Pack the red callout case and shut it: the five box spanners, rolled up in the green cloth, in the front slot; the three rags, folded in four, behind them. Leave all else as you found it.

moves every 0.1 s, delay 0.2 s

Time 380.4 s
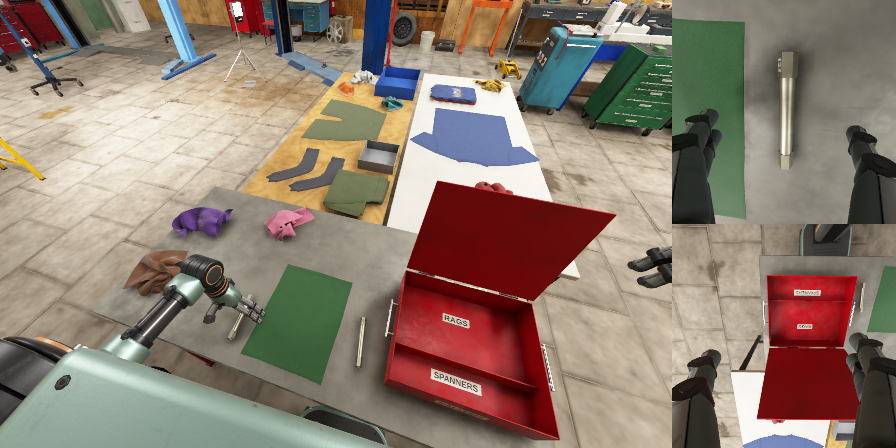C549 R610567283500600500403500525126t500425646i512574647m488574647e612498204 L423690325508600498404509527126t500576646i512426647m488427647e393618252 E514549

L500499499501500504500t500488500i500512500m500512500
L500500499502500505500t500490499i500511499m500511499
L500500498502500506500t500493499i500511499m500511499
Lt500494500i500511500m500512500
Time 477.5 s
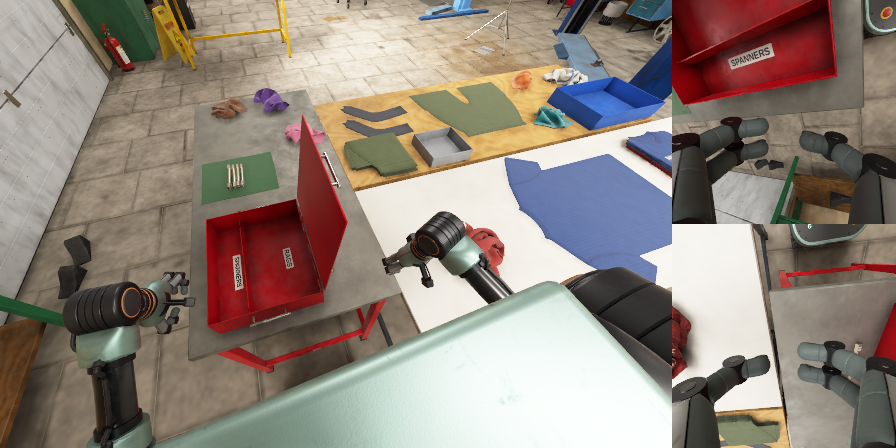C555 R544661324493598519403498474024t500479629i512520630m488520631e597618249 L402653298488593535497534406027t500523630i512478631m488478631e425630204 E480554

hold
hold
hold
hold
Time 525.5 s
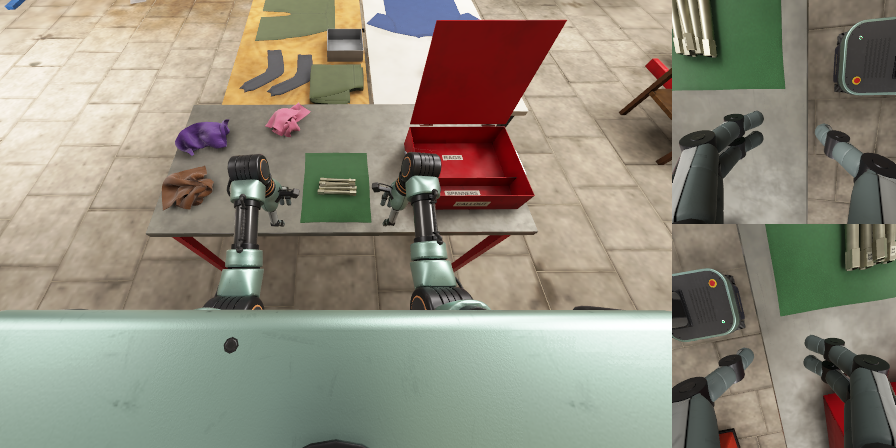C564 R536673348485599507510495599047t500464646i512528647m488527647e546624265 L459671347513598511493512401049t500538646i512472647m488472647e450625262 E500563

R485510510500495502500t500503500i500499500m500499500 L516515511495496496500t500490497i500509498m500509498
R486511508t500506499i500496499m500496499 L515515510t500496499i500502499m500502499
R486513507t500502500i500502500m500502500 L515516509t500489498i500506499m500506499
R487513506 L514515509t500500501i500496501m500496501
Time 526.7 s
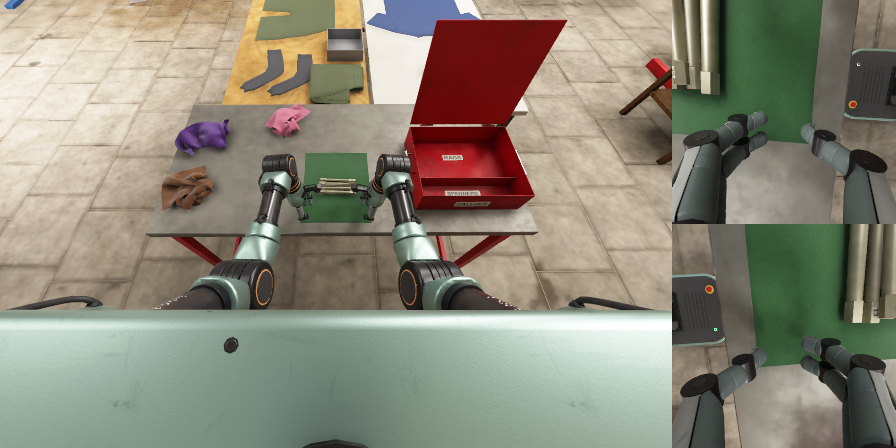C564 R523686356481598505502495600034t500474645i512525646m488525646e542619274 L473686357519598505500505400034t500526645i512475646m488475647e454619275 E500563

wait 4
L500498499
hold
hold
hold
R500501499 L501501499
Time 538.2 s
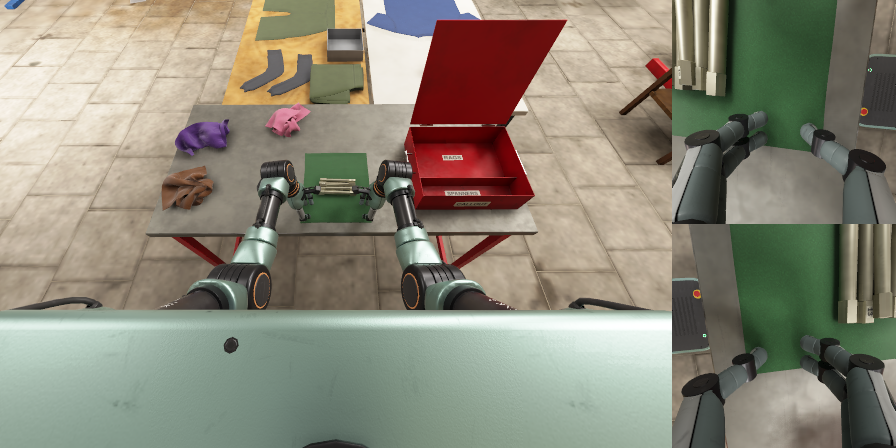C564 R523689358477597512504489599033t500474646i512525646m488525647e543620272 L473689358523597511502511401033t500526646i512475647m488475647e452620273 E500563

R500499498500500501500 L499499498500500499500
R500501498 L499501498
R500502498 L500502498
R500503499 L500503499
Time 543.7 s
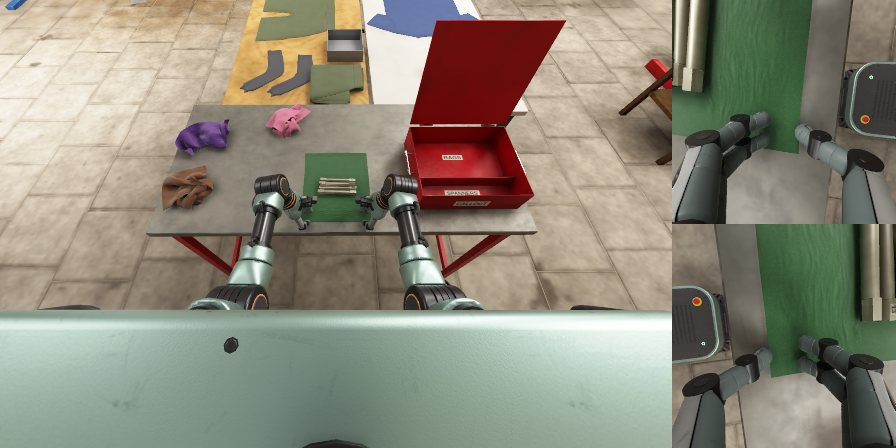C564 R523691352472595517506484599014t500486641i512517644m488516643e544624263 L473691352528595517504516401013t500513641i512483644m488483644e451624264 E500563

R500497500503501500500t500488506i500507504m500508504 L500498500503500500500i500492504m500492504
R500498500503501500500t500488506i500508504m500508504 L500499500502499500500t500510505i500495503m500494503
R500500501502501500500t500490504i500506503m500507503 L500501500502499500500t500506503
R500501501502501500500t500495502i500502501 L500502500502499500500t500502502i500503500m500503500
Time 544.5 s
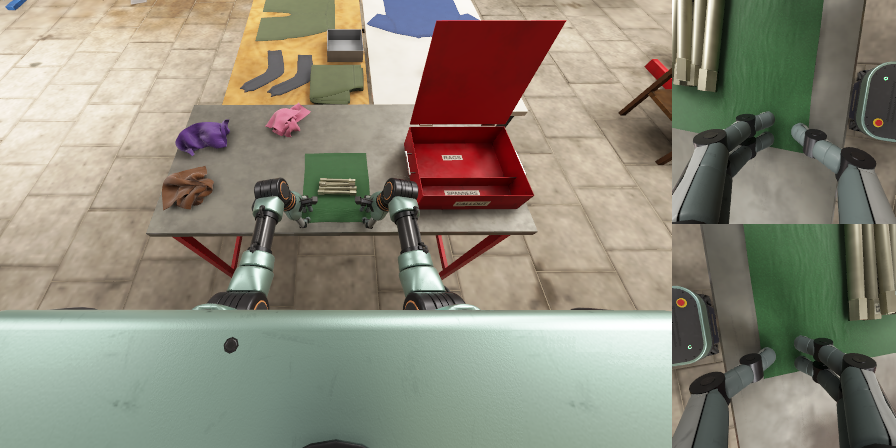C563 R523691354472593525508476597013t500486643i512516646m488516646e544625261 L473691355528593524506524403013t500514644i512484646m488484646e451625262 E500563

Rt500491504i500506502m500506502 L499501500t500507503m500498501
Ri500510504m500510504
Rt500488505 Lt500506502
Rt500492502 Lt500507503
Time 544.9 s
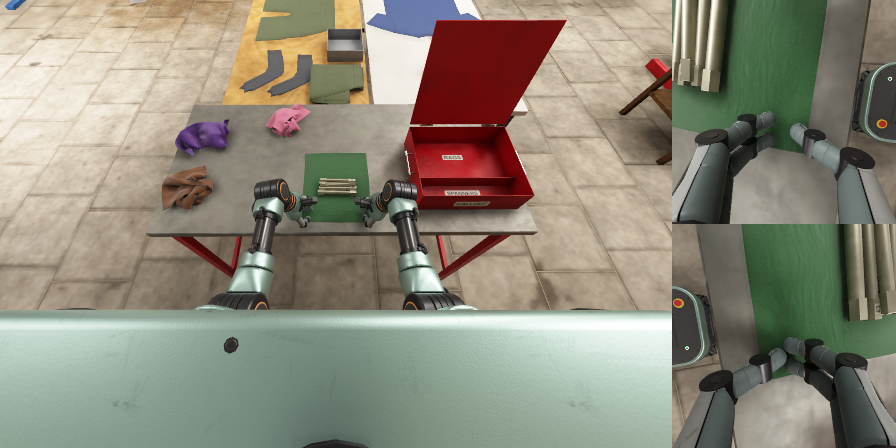C564 R523691354473593526508476597008t500488643i512513645m488513645e543625261 L473690355528593525506525403015t500515644i512483647m488483647e451625261 E500563

Rt500493503
R502499498500500501500t500492503 L499501498500500499500t500508503
R504496498500500502500t500491503i500501500m500501500 L497498497500500498500
R505493498500499503500t500482502i500509500m500510500 L495494497500501497500t500517502i500491500m500491500
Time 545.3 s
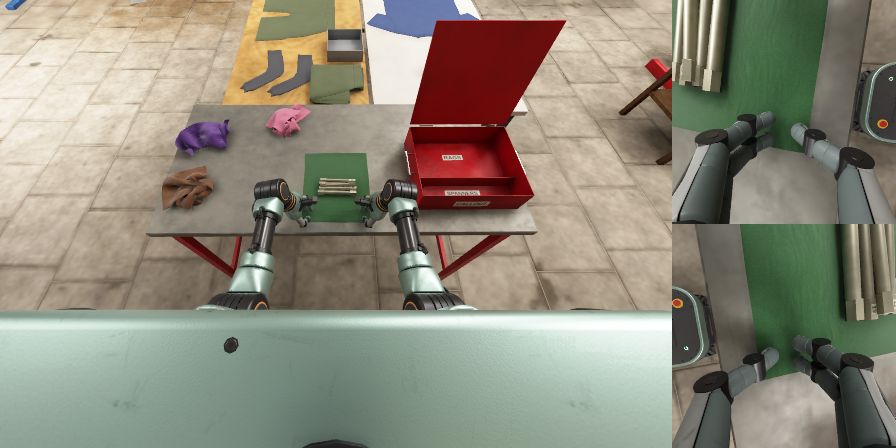C564 R523690354472592526508476597015t500485645i512517646m488516646e544625261 L473690355529592526507525403016t500516645i512483647m488483647e451625261 E500563

R506491498501498504500t500473500i500518500m500518500 L493491497501501496500t500527500i500483500m500483500
R506490498502497503500t500475498i500524500m500524500 L494490497503503497500t500527498i500476500m500476500
R505491497504496500500t500479499i500527500m500526500 L495491496504505500500t500521498i500473500m500474500
R503492495505495498500t500480500i500527500m500527500 L496492496505505502500t500519499i500473500m500473500
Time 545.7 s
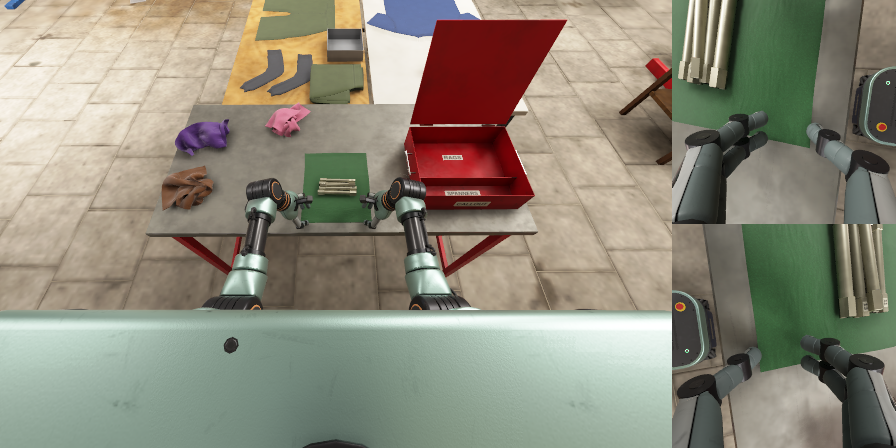C564 R526687354467591526507475597056t500459646i512532647m488532647e547626259 L470687354533591526505526404056t500542647i512468647m488468647e448626259 E500563

R503492494505494497500t500477500i500526500m500526500 L496493494505505503500t500521500i500473500m500476500
R503493494505494497500t500485500i500518500m500518500 L496493493505506503500t500514500i500481499m500481499
R503494493505494498500t500492499i500510499m500510499 L497493493505506502500t500509500
R503494492505495498500t500497499 L497494493505506502500t500504499
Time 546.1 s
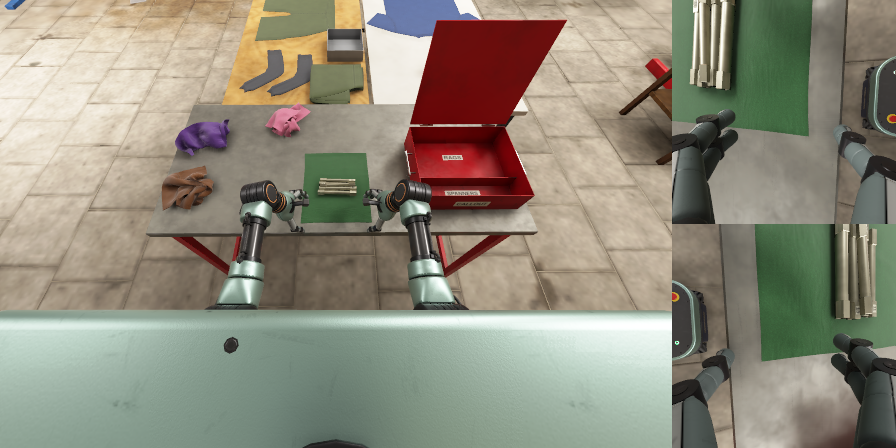C564 R527684352468590530498468595113t500433646i512564647m488564647e547627255 L469684352532590530496533406112t500566646i512436648m488438647e448627255 E500563

R503494492505495497500t500498500 L498494493505505503500
R502495492505494497500t500499500 L498495492505505503500t500501500m500499500
R502495492505494497500 L498495492505506503500m500499500
R502496492505494497500 L498496492505506503500t500499500
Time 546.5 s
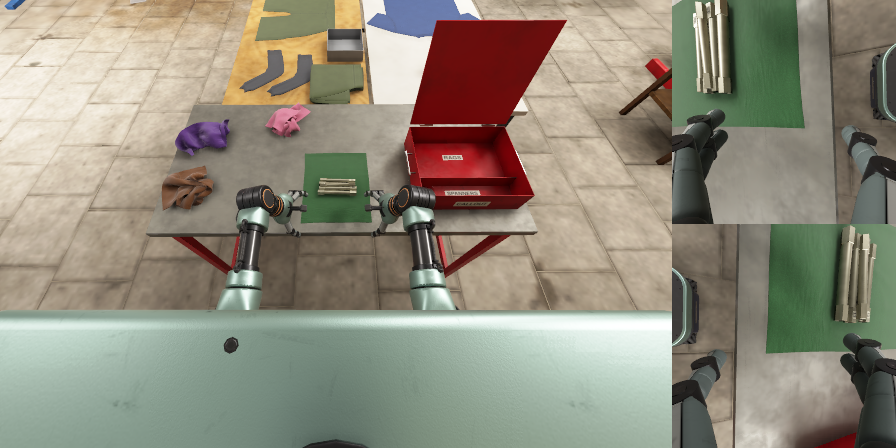C564 R528682349469589534489461591120t500431645i512568647m488567647e547628249 L468682349532588534487540409120t500570645i512433647m488433646e448628249 E500563

R502497493505495498500 L499497493505505503500t500499500
R501498493505495498500 L499497494505505502500
R501497494505494497500 L499497495505506502500
R501498495505494497500 L499498496505506503500
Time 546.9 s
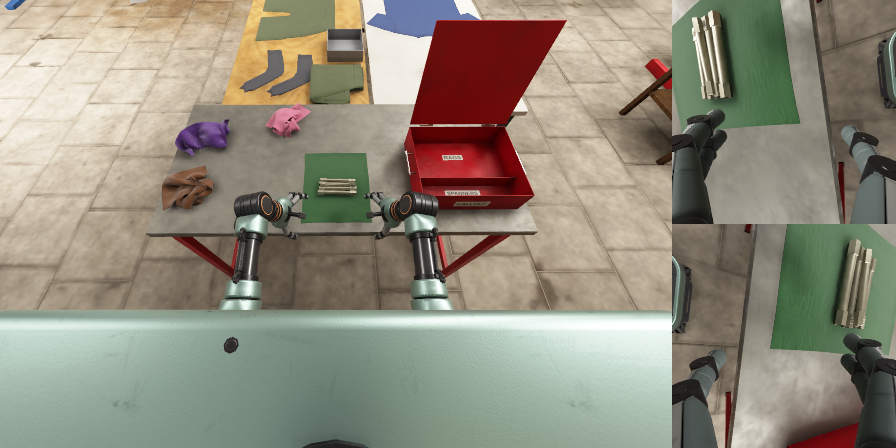C564 R529681346469587538480455587120t500431645i512568647m488568647e547629244 L467681347531587538478546414119t500569645i512433647m488432646e448629245 E500563

R500498497506495498500 L500499497505505503500
R500500498506495499500 L500500497506504501500
R500501498507496499500 L500501498507504500500
R501502498507497500500 L500503499507504500500
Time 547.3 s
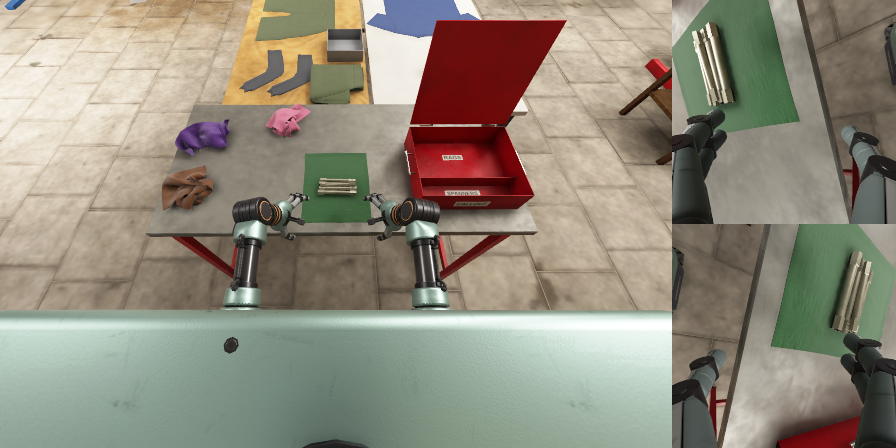C564 R529680345469585543471449581120t500431645i512568646m488568647e547629241 L467680346532585543470552420120t500569645i512433647m488432646e448629241 E500563

R500504498507497501500 L500504499507504500500
R500505499508496500500 L500505499507503500500
R500506499508496500500 L500506498507503500500
R500507499507497500500 L500507498507504500500
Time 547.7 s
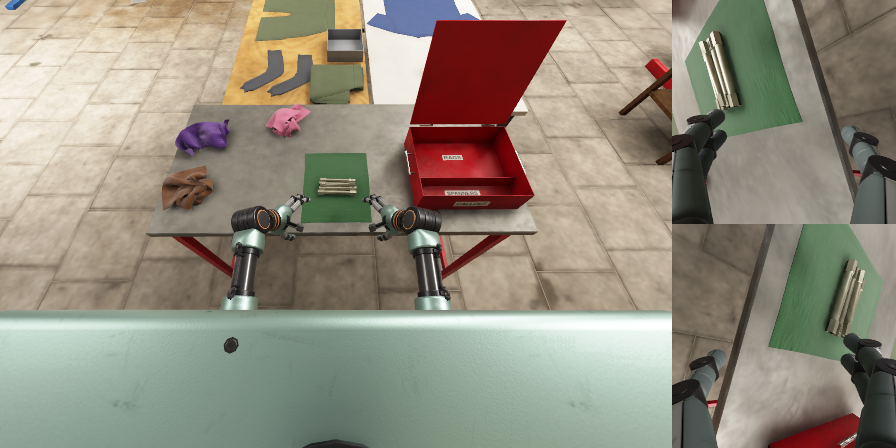C564 R529682345466580550467440573120t500431645i512568646m488568647e548629237 L467682346534580550466560428120t500569645i512433647m488432646e446629238 E500563

R500508499507497500500 L500508499508504499500
R499508499507497500500 L500508499507503499500
R499507499506497500500 L500507499506502500500
R500506499505498500500 L500505499505502500500
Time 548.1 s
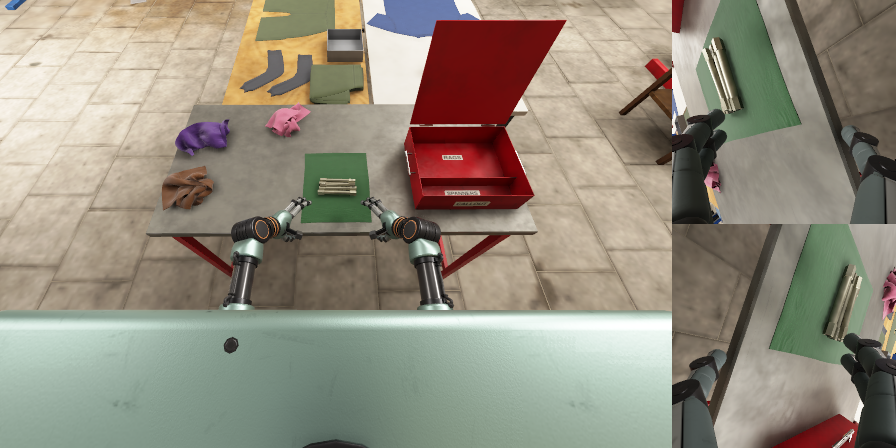C563 R529686346464574557463433564120t500431645i512568646m488568647e550629234 L467686346538574556462567436120t500569645i512433647m488432646e444629235 E500563

R501505499503499500500 L500504499503501500500
R500505499502499500500 L500504499502501500500
R500505499 L501506499
R500509499 L500510499
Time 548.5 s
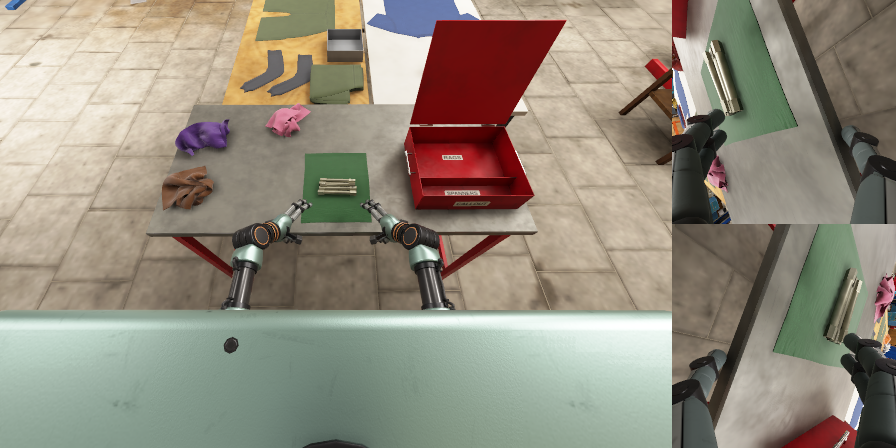C563 R529688346462571560462430560120t500431645i512568646m488568647e551629233 L467688346539571559461571441120t500569645i512433647m488432646e443629234 E500563

R500513500 L500513500
R500515499 L500515500
R500516499 L500516500
R500515499 L500515499
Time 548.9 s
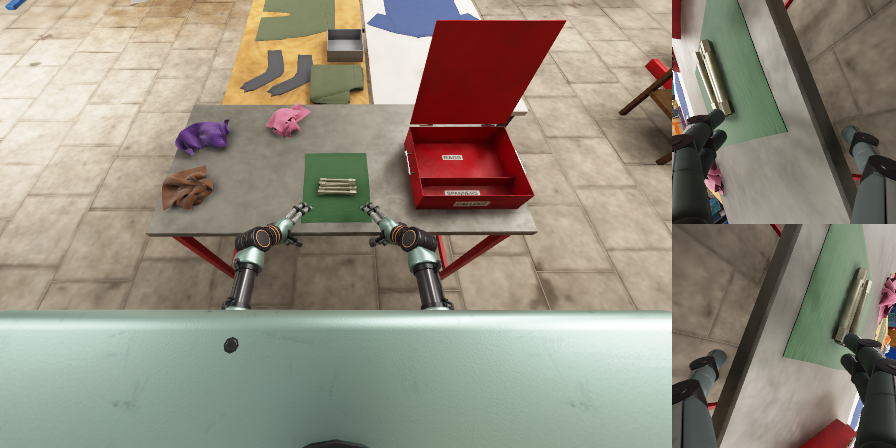C564 R529694346462571560462429560120t500431645i512568646m488568647e552629234 L467694346539571559461571441120t500569645i512433647m488432646e443629235 E500563

R500513499 L500513498
R500510499 L500510499
R500507499 L500507499
R500503499 L500503499
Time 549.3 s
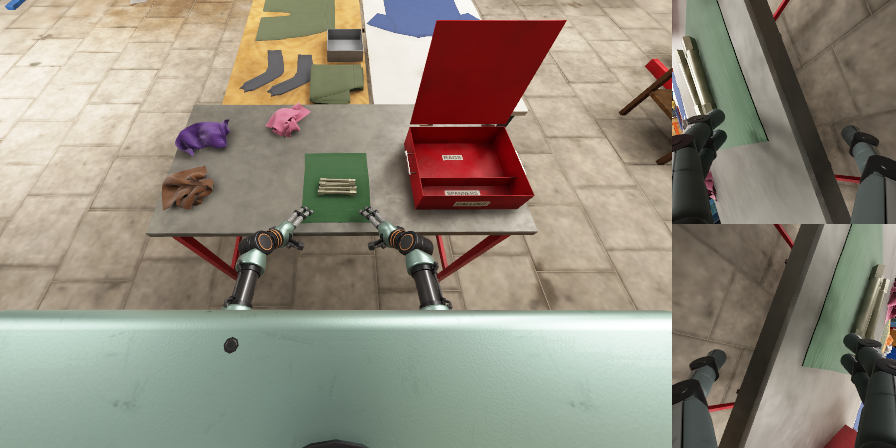C564 R529700345462571560462429560120t500431645i512568646m488568647e552629236 L467700346539571559461571441120t500569645i512433647m488432646e442629237 E500563

R500501499 L500501499
hold
hold
hold
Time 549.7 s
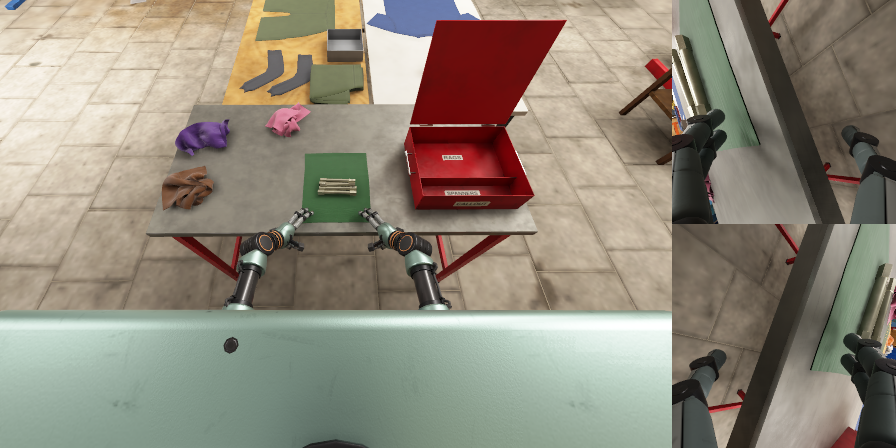C564 R529701346462571560462429560120t500431645i512568646m488568647e552629237 L467701346539571559461571441120t500569645i512433647m488432646e442629238 E500563

R500500499 L500500499
R500502499 L500502499
R500504499 L500504499
R500505499 L500505499
R500504500 L500505499
R500504499 L500504499
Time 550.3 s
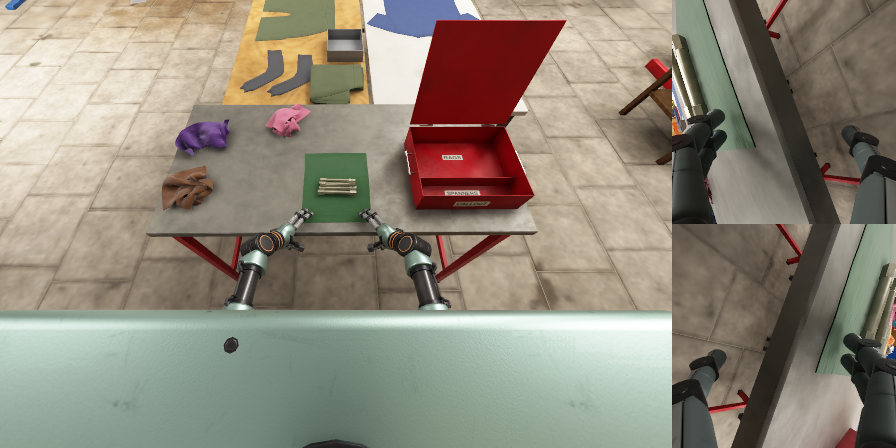C564 R529703346462571560462429560120t500431645i512568646m488568647e552629238 L467703346539571559461571441120t500569645i512433647m488432646e442629239 E500563

R500503499 L500502500
R500502499 L500502499
hold
hold
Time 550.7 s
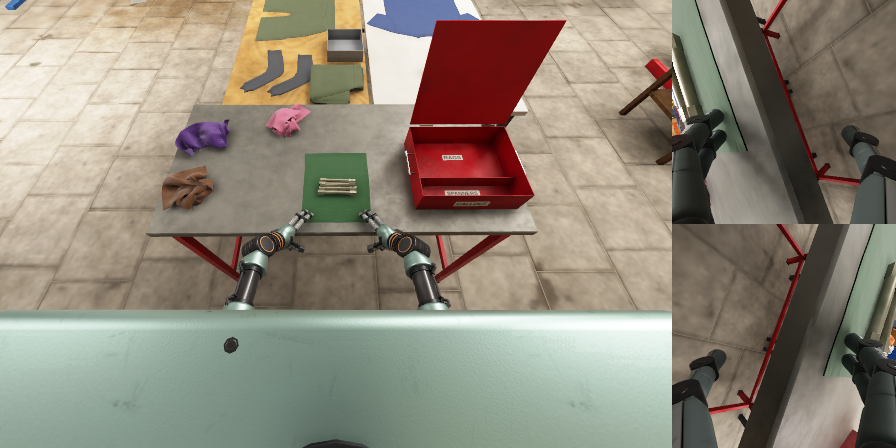C563 R529704346462571560462429559121t500431645i512569646m488569646e552629239 L467704346539570559461571441121t500569645i512431646m488431646e442629240 E500563

Ri500498501
Rm500498501 Li500502501m500502501
Ri500497501
Rm500497501 Li500503501m500503501
hold
R500500498i500496501m500497501 L500500498i500504501m500504501
R500500496i500496502m500496502 L500500497
R500500494 L500500495
R499501493i500496502 L500500493i500504501m500504501
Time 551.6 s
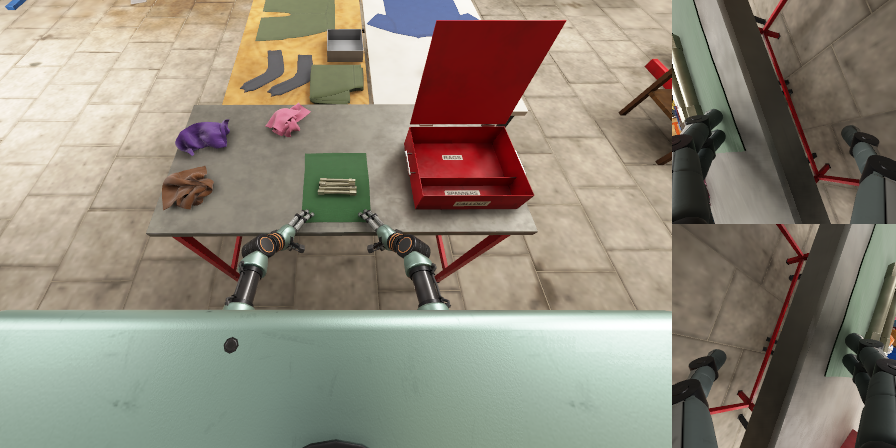C563 R529704345462570560462429559121t500431645i512569646m488569646e552629238 L467704346539570559461571441121t500569645i512431646m488431646e442629239 E500563

R499501492i500495501 L500500491
R500500491m500495501 L500501491
R500500491i500494501 L500501492
R500501492 L501501492
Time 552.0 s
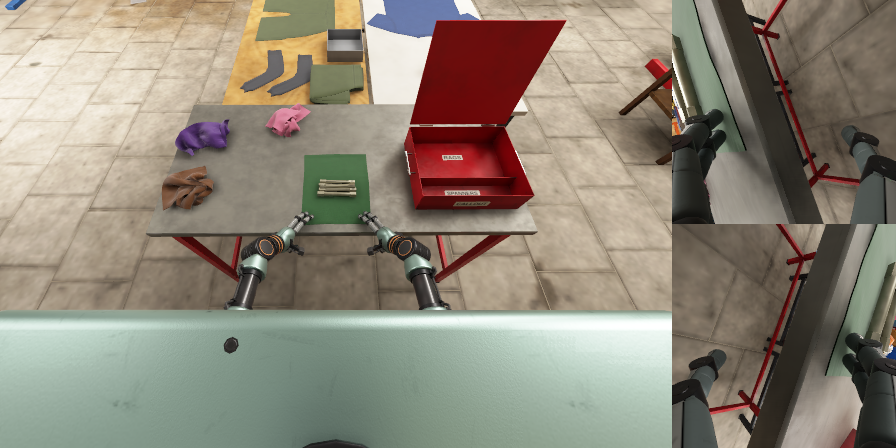C563 R529704343462570560462429559121t500431645i512569647m488569647e552629236 L467704343539570559461571441121t500569645i512431646m488431646e442629237 E500563

R500501493m500496501 L501501493i500504502
R500501493 L500501494i500505502
R500501494 L500500495m500504502
R499501495 L500500495m500505502
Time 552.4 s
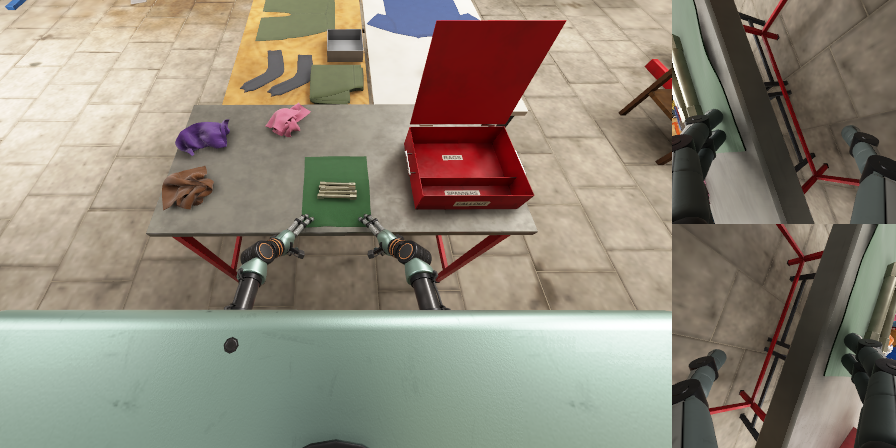C563 R529704341462570560462429559120t500431645i512568646m488568647e552629233 L467705341539570559461571441121t500569645i512431646m488431646e442629234 E500563

hold
Li500505501
Ri500495502
Li500505501m500504501
Rm500495501
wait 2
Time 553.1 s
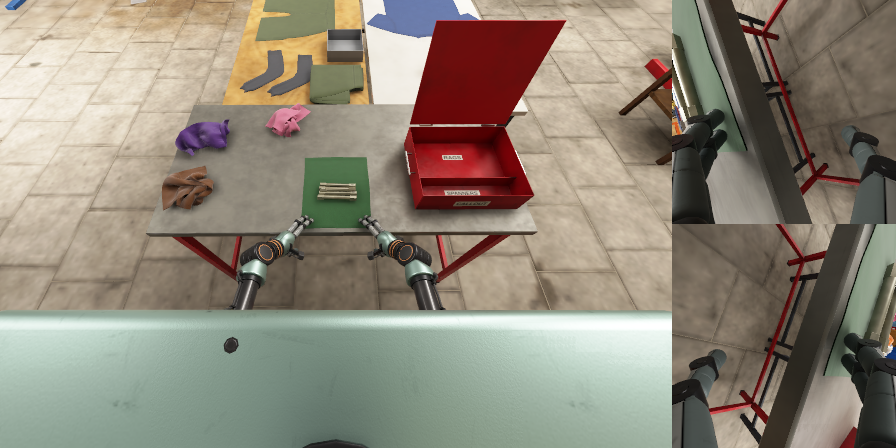C563 R529704340462570560462429559120t500431645i512568647m488568647e552629233 L467704340539570560461571441119t500569646i512432647m488432647e442629234 E500563

R500502496i500495501 L500502496
R500502494m500496501 L500502494
R500501491 L500501491m500504500
R500501490i500494501 L500501490
R500501490 L500501490
R500501490 L500501490
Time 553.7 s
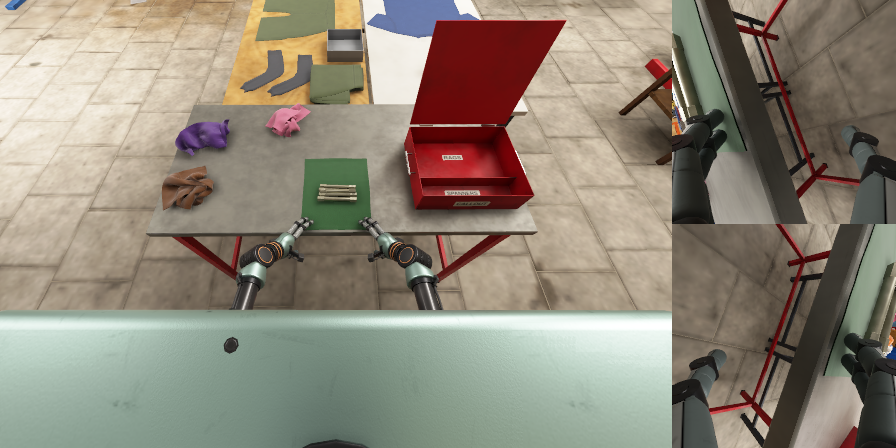C563 R529704338462570560462429559120t500431646i512568647m488568646e552629230 L467704338539570559461571441120t500569646i512432647m488432646e442629231 E500563

R500501490 L500501490
R500501490 L500501491
R499502490m500496501 L500501491
R499502490 L500501490m500503502
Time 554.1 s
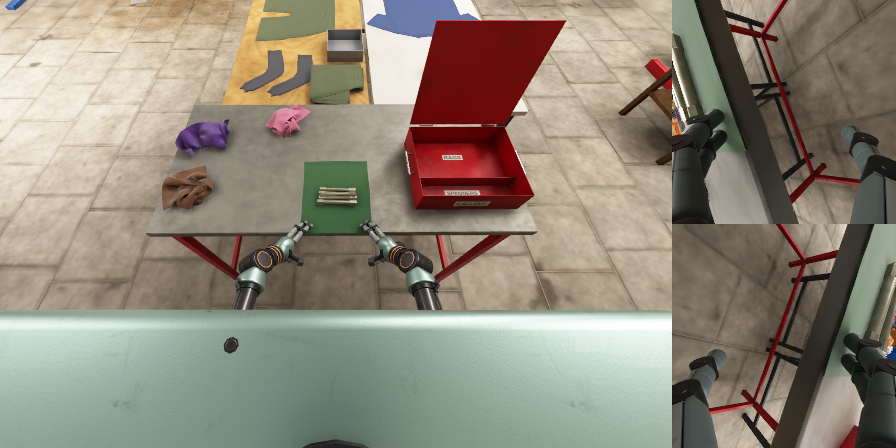C563 R529704334462570560462429559120t500431646i512568646m488568646e552629227 L467704335539570559461571441120t500569646i512432647m488432646e442629228 E500563

R500501490 L500501490
R500501490i500494502 L500501490
R500501490 L501501491
R500501492 L501501492
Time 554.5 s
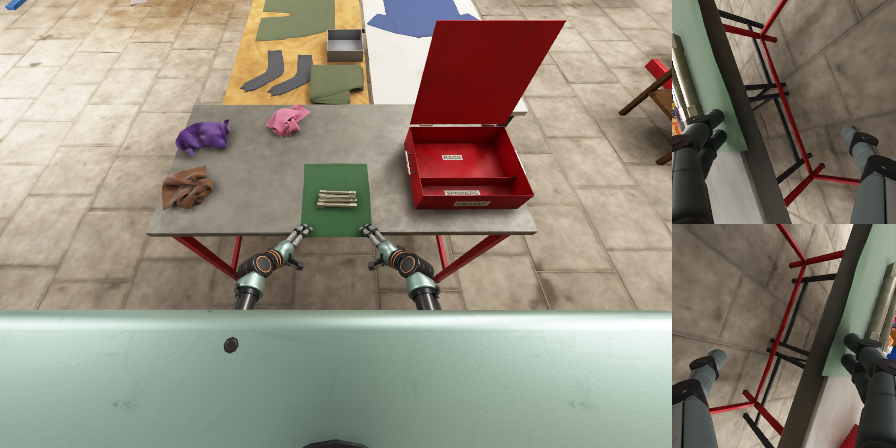C563 R529704331462570560462429559120t500431646i512568646m488568646e552628224 L467704331539570559461571441120t500569646i512432647m488432647e442628225 E500563

R500501494 L500501494
R500502495 L500501495m500504501
Ri500495502
hold
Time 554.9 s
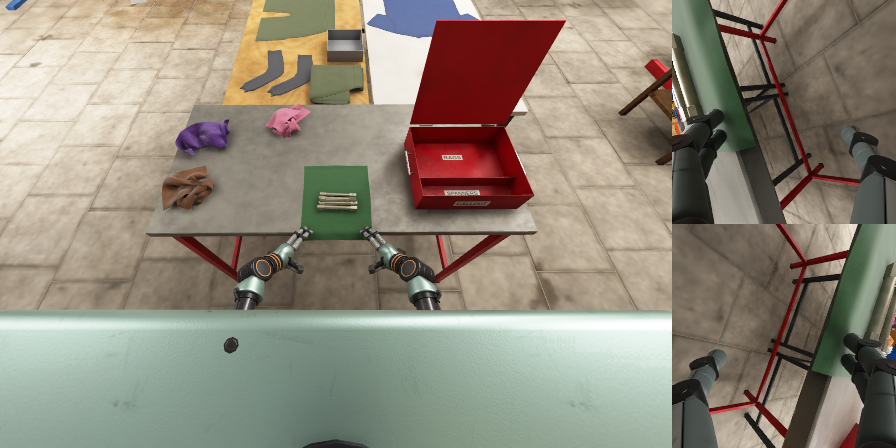C563 R529704329462570560462429559119t500431646i512568647m488568646e552628223 L467704329539570559461571441120t500569646i512432647m488432647e443628223 E500563

hold
Rm500496502
R499500498t500502500i500497501m500497501 L500500499500500500500t500498500i500502501m500502500
R498497499501500501500t500506501i500495501m500494501 L501497500501500499500t500494501i500505501m500505501
R497495501502500502500t500504500i500497500m500496500 L502494501502500499500t500496500i500504500m500504500
R498494502503500502500t500503500i500497499m500496500 L503494502503500499500t500497500i500504500m500504500
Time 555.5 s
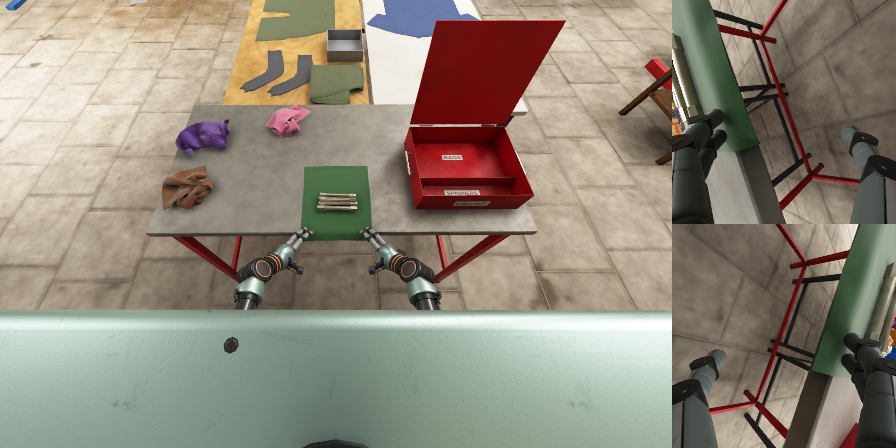C563 R529704329462570560462429559118t500432646i512567647m488567647e551628222 L467704329539570560462572442118t500568646i512433647m488432647e442628223 E500563

R498494502503500502500t500502499i500498499m500496499 L503495502503500498500t500497501m500503501
R498495502503500502500i500497500m500497500 L502496502503500497500t500487502i500509502m500510502
R497496502503500502500t500502500i500496500m500496500 L502496502504500498500t500498499i500503499m500503499
R497496502503500502500t500503500i500496500m500497500 L502495502504500498500t500500499i500502499
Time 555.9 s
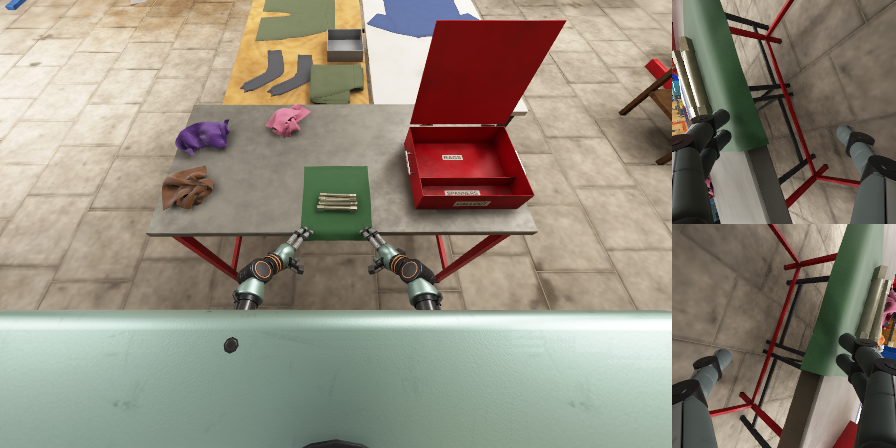C563 R528702330460566563465425556108t500437646i512563647m488561647e552628221 L468702330541566562464575445108t500562646i512438647m488437648e442628222 E500563

R498496502504500502500t500504500i500496500m500495500 L503495502503500498500t500502499i500501499m500500499
R498496502504500502500i500496500m500496500 L502496502503500498500t500499499i500504499m500504499
R498496501503500502500t500503500i500496500m500495500 L502497502503500498500t500497500i500504500m500505500
R498497501503500502500t500503500i500496500m500496500 L502497502503500498500t500496500i500505500m500505500
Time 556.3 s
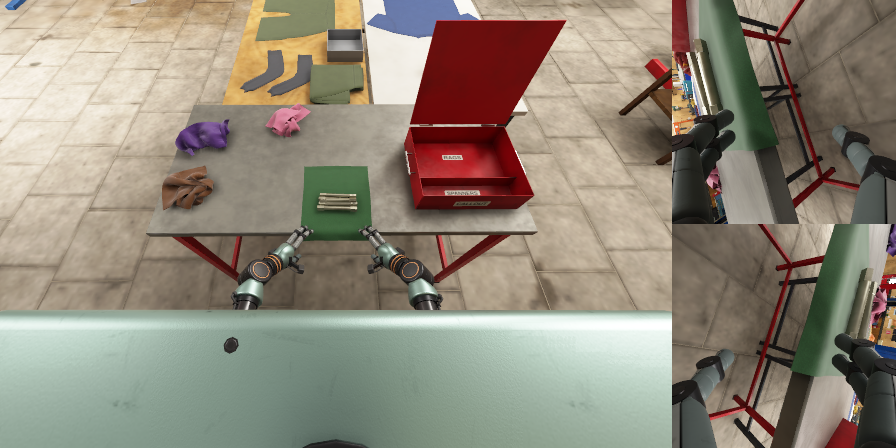C563 R527701331458562567467421552099t500441645i512558647m488557647e552628221 L469700331543562566466579448100t500559646i512442647m488441647e443628222 E500563

R498498501503500502500t500503500i500496500m500495500 L502498502504500498500t500496500i500505500m500505500
R498498502503500502500t500503500i500495500m500496500 L502498501504500498500i500505500m500505500
R498498502504500502500t500508500i500495500m500495500 L502498501503500498500t500493500i500505500m500505500
R498498501504500502500t500504500i500495500m500496500 L502498501503500498500t500497500i500504500m500505500
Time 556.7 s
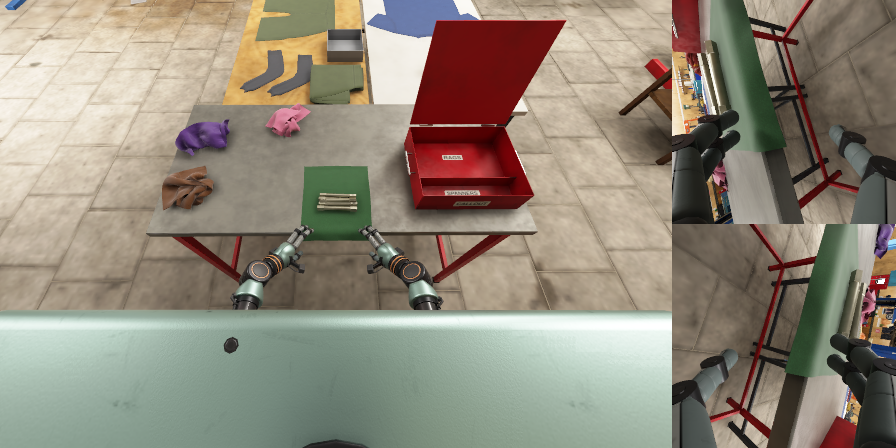C563 R526699332456558569469418549091t500444645i512553647m488551647e552628222 L470700332545557569468582452089t500555646i512448647m488448646e442628222 E500563

R498498501503500502500t500507500i500495500m500495500 L502498501503500498500t500493500i500505500m500505500
R498498501503500502500t500502500i500495500m500496500 L502498501503500498500t500498500i500504500m500505500
R498498502503500502500t500507500i500495500m500495500 L502498502504500498500t500493500i500505500m500505500
R498498501503500502500t500502500i500495500m500496500 L502498502504500498500t500498500i500504500m500504500
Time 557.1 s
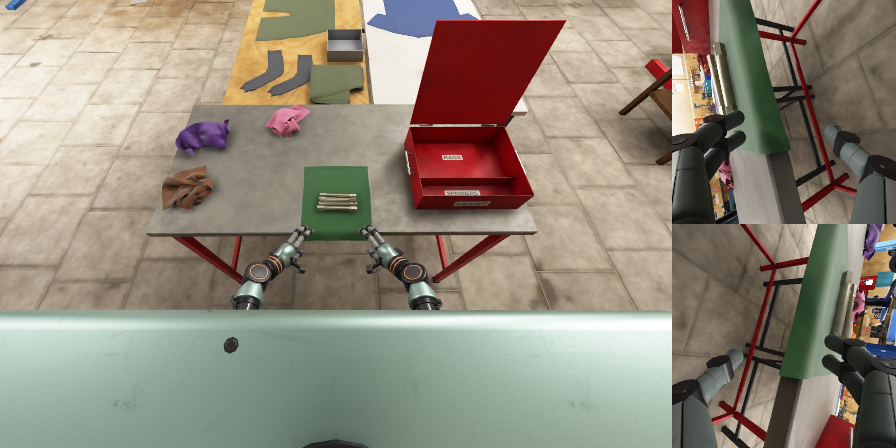C563 R525699333455553572472415544079t500451645i512547647m488546647e552628222 L471699333547553571471585456078t500549646i512454646m488454646e442628223 E500563

R498498501504500502500t500507500i500495500m500495500 L502498501503500498500t500493500i500505500m500505500
R498498501504500502500t500502500i500495500m500495500 L502497500503500498500t500498500i500505500m500504500
R498497501503500502500t500504500i500495500m500495500 L502497500503500498500t500496500i500505500m500505500
R498497500503500502500t500505500i500495500m500496500 L502498501503500498500t500496500i500504500m500504500
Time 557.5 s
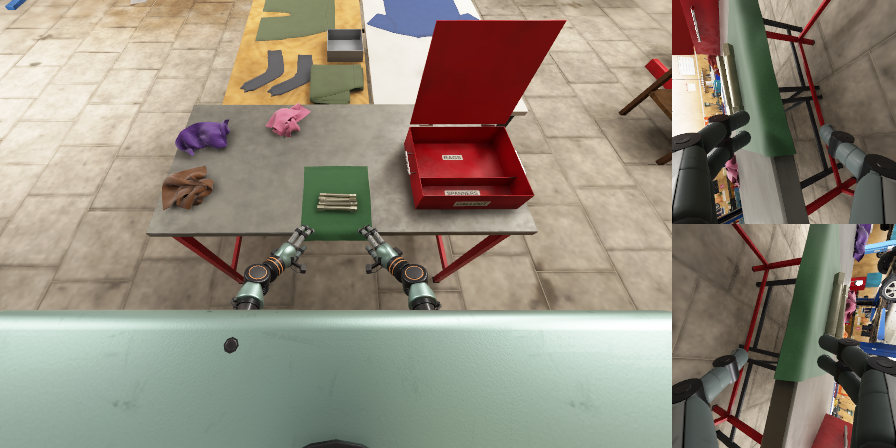C563 R524698334453547575474412540068t500456645i512542647m488541647e552628223 L472698334548548574474588460067t500543646i512459646m488459646e442628224 E500563

R498498501503500502500i500495500m500495500 L502498501504500497500t500496500i500505500m500505500
R498498501503500502500t500505500i500495500m500495500 L502497501504500497500t500495500i500505500m500505500
R498497501504500502500t500505500i500495500m500495500 L502497501503500498500t500495500i500505500m500505500
R498497501504500502500t500505500i500495500m500496500 L502497501503500498500t500495500i500504500m500505500
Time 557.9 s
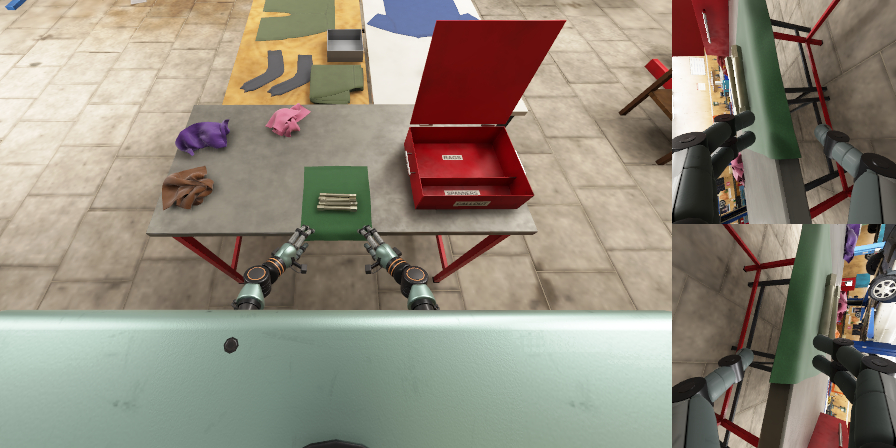C563 R523697335452543577477410536058t500461645i512536647m488536647e552628224 L473697335550542576477591465058t500539646i512464647m488464646e442628225 E500563

R499497501503500502500t500505500m500497500 L502498501503500498500t500495500i500503500m500503500
Rt500504499i500496499m500496499 L501498500t500493498i500505499m500505499
Rt500511498i500491498m500491498 Lt500499500i500501500m500501500
Rt500501500i500501500m500500501 Lt500499500
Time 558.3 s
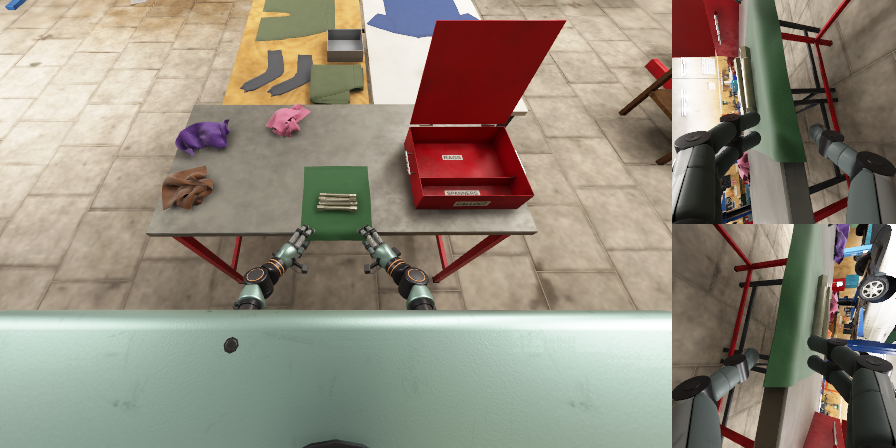C563 R522696335451538578480407532047t500467645i512531647m488531647e552628224 L474696336551537578480593469047t500533646i512469647m488469647e442628225 E500563

Ri500503501m500502501 Lt500501501
Ri500504501m500504501
hold
R499499499 L500500499
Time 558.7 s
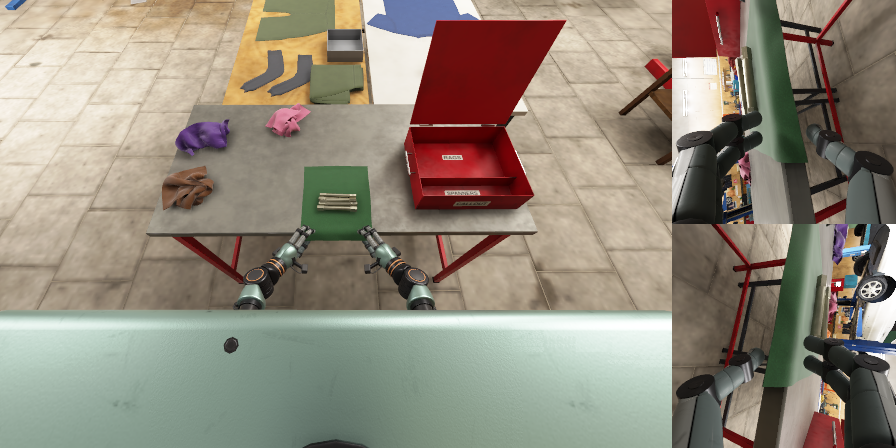C563 R522696335451538578480407532043t500469645i512530647m488530647e552628224 L474696336551537578480593469045t500532646i512470647m488470646e442628225 E500563

R498500499 L501500499
hold
R500499499
hold
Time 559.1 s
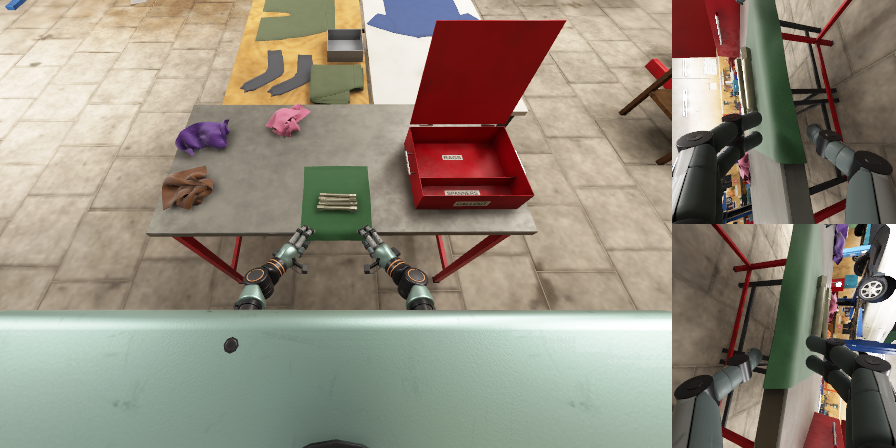C563 R522696335451538578480407532044t500469645i512530647m488530647e552628224 L474696335551537578480593469045t500532646i512470647m488470646e442628225 E500563

Ri500499500m500499500 Lt500498500i500501500m500501500
R499499501t500502500i500498500m500498500 L500499501t500496499i500502500m500502500
R498499503t500506499i500495499m500495499 L501499503t500493498i500505499m500505499
R498498504t500502500i500498500m500498500 L501499504t500497499i500502500m500502500
R500497503t500508499i500493499m500493499 L501497503t500492498i500506499m500506499
R501494502t500502500i500498500m500497500 L500494501t500500501i500501500m500501500
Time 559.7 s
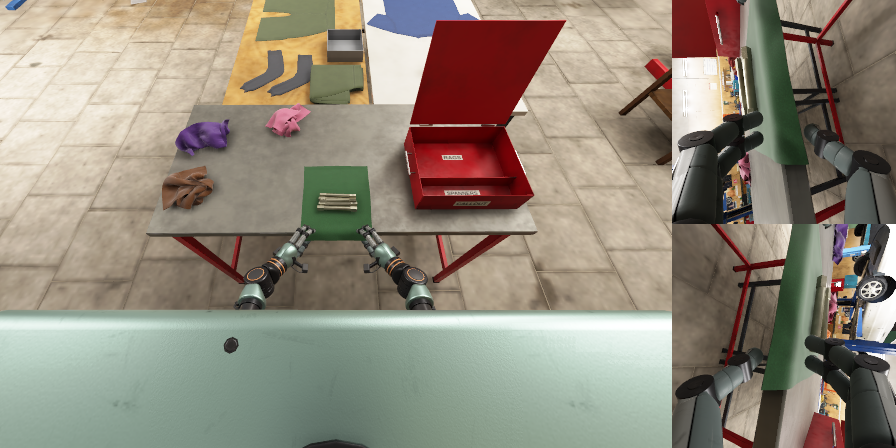C563 R521696336451538578480407532038t500472645i512527646m488527646e552629225 L474696337551537578480593469037t500527645i512473646m488473646e442629227 E500563

R501492500t500507499i500494499m500494499 L500492499t500493499i500507499m500507499
R500491497t500501501i500498501m500498501 L499491498t500500502i500503501m500502501
R500490497t500506499i500496499m500496499 L499490498t500494499i500503500m500503500
R500490498t500512497i500491498m500491498 L499488499t500485495i500507498m500508498
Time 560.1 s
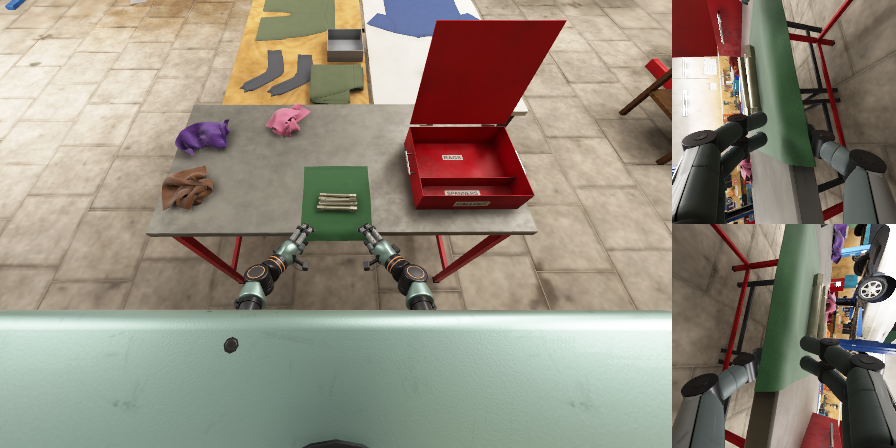C564 R522694337451538578480407532028t500477645i512523646m488522646e552628224 L474694337551538577479593468031t500526645i512477646m488477646e442628225 E500563

R501491499t500520492i500484495m500484495 L499489499t500476491i500515495m500515495
R501493500t500499501i500499501m500499501 L500492500
R501494500t500497502i500502501m500501501 L500494502t500484493i500513496m500513496
R500495501t500502501i500498500m500498500 L500497501t500494499i500507499m500507499
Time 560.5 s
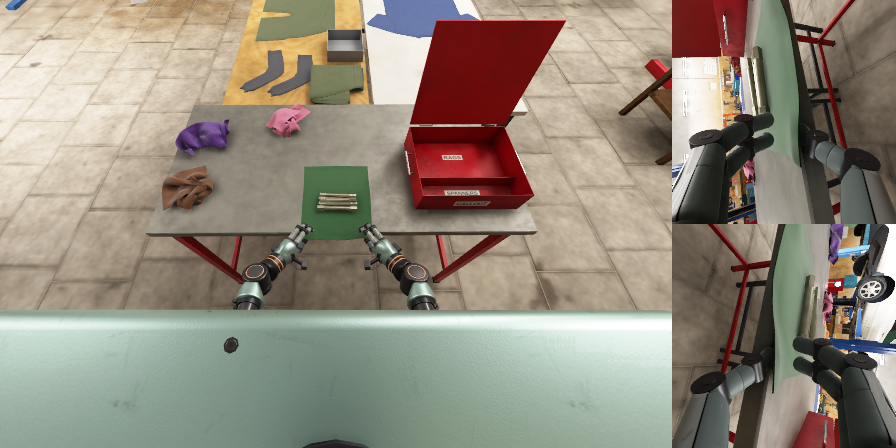C563 R522690337451538578480407532003t500492640i512512643m488512643e552628223 L474690337551537578480593469004t500509640i512488643m488488643e443628223 E500563

R500497501t500498503i500500502m500500502 L499497500t500492498i500509498m500508498
R500499501t500503499i500496499m500496499 L499499500t500493498i500508498m500507498
R501500500t500496502i500502502m500502502 Lt500495499i500507498m500506499
Lt500498500i500504499m500503500
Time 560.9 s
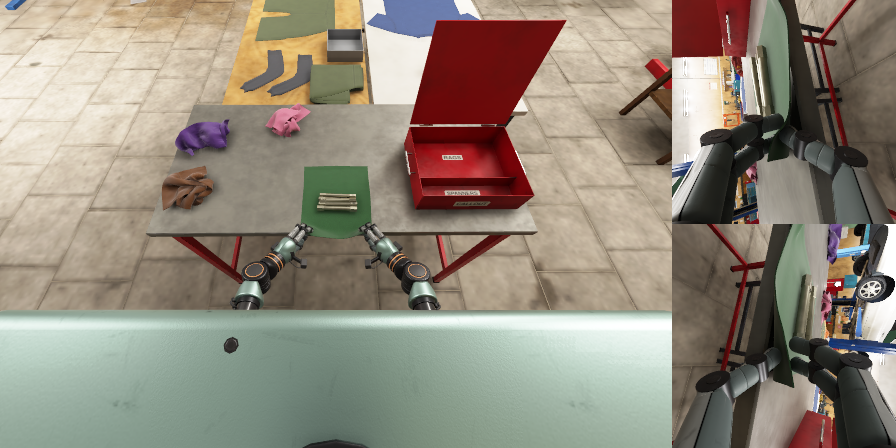C563 R522689337451538578480407532008t500488644i512513646m488513646e552628222 L474689337551537578480593469000t500504640i512492643m488493643e442628223 E500563

Lt500501501i500502500m500501500
Rm500501500 Lt500502503i500500501m500499501
Lt500504503i500499501m500498501
Lt500504503i500498501
